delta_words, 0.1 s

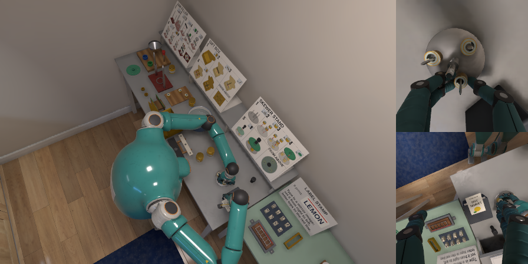R 257 1248 256, 1 100 0, -21 0 98, 126, tips 0 -75 146, 12 74 147, -12 74 147. L 281 1473 469, 0 100 -1, 94 0 -34, 20, tips 0 18 146, 12 -19 147, -12 -20 146. Base. Camera 2280, 6 87 49, 100 -7 0

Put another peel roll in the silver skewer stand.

R right 0 L up 33 tipaway 0 open 11t500509500i500492500m500492500 B500500500
